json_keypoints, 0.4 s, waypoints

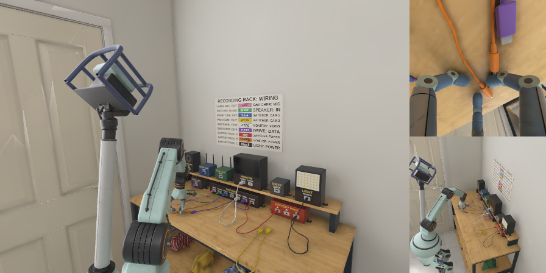R 388 388 2, -13 7 -99, -96 -27 11, 31, tips 0 -24 132, 20 12 132, -20 11 132. Base. Camera -325 -543 628, 72 68 -15, 68 -73 -5
{"arm": {"points": [403.9, 380.3, 120.4, 412.9, 394.9, -1.0, 364.1, 381.3, 4.4], "thumb": [0.0, -23.5, 132.2], "index": [20.4, 12.1, 132.3], "middle": [-20.2, 11.3, 132.3]}, "base": [0.0, 0.0, 0.000]}

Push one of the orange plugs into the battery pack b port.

{"arm": {"points": [402.9, 380.4, 118.1, 408.1, 394.0, -2.9, 367.2, 382.6, 1.6], "thumb": [0.0, -19.3, 132.7], "index": [16.3, 9.2, 132.3], "middle": [-16.2, 9.3, 132.4]}}
